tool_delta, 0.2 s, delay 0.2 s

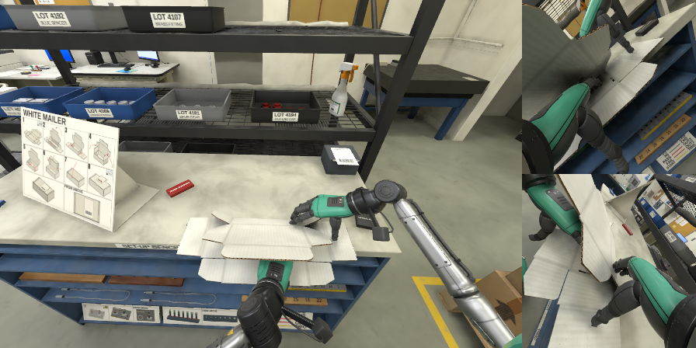R 155 484 349, -14 99 7, -94 -15 30, 96, tips 15 -12 123, 17 112 121, 3 108 125, -13 107 122, -28 105 102. L 63 541 255, 10 94 32, -27 34 -90, 96, tips 15 36 106, 21 -129 107, 4 -131 107, -13 -131 105, -30 -124 85. Base. Head -8 36. Camera 710, 0 63 78, 100 -1 0

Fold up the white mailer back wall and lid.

R498505519508502497496t500500500i509479506m502497501r500500500l499500500 L492504517491499499500t500499500i498507505m503529510r500500500l500499499 B496500495
